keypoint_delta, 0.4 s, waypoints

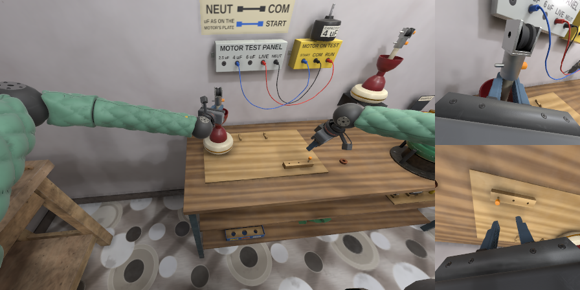R 436 513 560, -11 95 28, -86 6 -51, 36. L 4 399 719, 33 9 94, 94 0 -33, 20. Base. Head -6 41. Camera 665, 0 67 74, 100 0 0

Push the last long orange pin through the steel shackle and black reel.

R544545481487496512482489521 L500500500490501504509501497 E500500
